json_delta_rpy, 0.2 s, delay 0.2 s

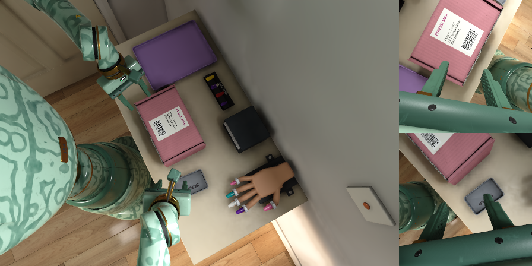R 356 -126 176, 11 40 -91, 97 -26 0, 58. L 308 138 185, 20 -36 -91, -86 -51 2, 54. Base. Camera 430 -154 897, 4 21 -98, 98 -22 0

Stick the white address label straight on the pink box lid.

{"left": {"position": {"x": -3.1, "y": 10.1, "z": 6.9}, "rotation": {"roll": 0.5, "pitch": 0.2, "yaw": 2.0}, "grip": 0.54}}
